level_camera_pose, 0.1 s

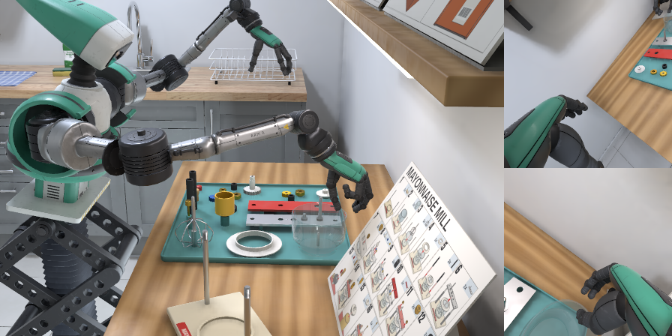R 212 525 1185, 1 100 1, 100 -1 -5, 24, tips 15 28 124, 24 66 125, 6 67 125, -10 40 66, -22 39 60. L 53 347 1834, 0 100 1, -92 -1 39, 96, tips 15 12 123, 21 -106 124, 4 -106 125, -13 -107 122, -28 -104 102. Base. Camera 640, 0 35 94, 100 0 0
R553631546501600501600499495024t500500500i500500500m500500500r500500500l500500500 L513587708500600501408499539096t500500500i500500500m500500500r500500500l500500500 B500500500

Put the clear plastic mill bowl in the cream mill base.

R553638546501600501600499495024
